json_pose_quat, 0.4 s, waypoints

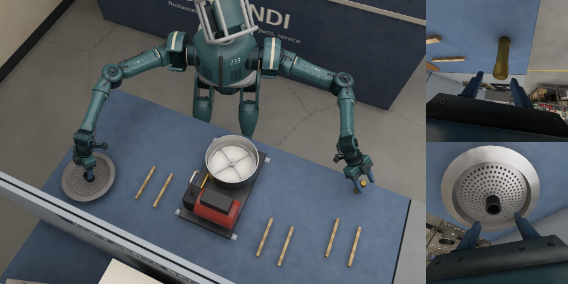R 612 -540 93, 26 -23 -94, 68 73 1, 72. L 549 642 94, 48 52 -70, -72 69 2, 58. Base. Camera 1179 152 1509, -47 -10 -88, -13 99 -4
{"right": {"position": [0.612, -0.540, 0.093], "rotation": [0.167, 0.360, 0.916, -0.060], "gripper": 0.072}, "left": {"position": [0.549, 0.642, 0.094], "rotation": [0.350, -0.360, 0.850, 0.160], "gripper": 0.058}, "base": [0.000, 0.000, 0.000]}

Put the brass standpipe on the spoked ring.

{"left": {"position": [0.548, 0.643, 0.064], "rotation": [0.351, -0.360, 0.849, 0.161]}}
